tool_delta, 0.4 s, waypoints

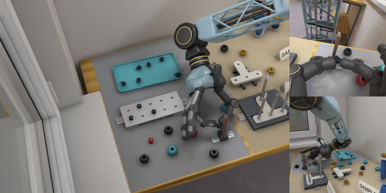R 143 888 587, 22 41 -88, -94 -15 -30, 7, tips 0 -17 159, 30 94 176, 0 14 160, -30 94 176. Base. Camera 1715, -6 78 62, 100 8 0

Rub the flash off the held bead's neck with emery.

R532506485500500500493t500509494i500501500m500484490r500501500 B500500500
